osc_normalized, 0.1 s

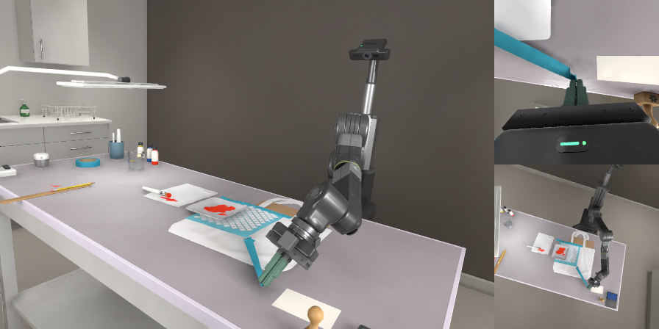R 886 154 32, 62 -27 -74, 10 96 -26, 1. Camera 1458 490 450, -79 -57 -23, -59 80 7

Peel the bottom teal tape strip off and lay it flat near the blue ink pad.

[0.007, 0.004, 0.049, 0.016, 0.006, -0.028, 1.00]
